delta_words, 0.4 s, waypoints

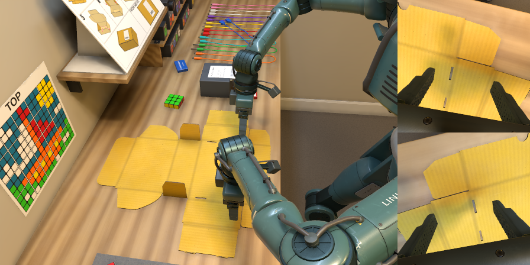R 95 711 766, -4 99 -14, -18 -14 -97, 88. L 48 708 493, 2 99 14, -17 14 -98, 88. Base. Camera 1553, -4 69 72, 100 6 0

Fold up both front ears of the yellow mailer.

R right 47 down 46 away 3 tipaway 5 tipright 1 L right 44 down 47 near 19 tipnear 5 tipleft 1
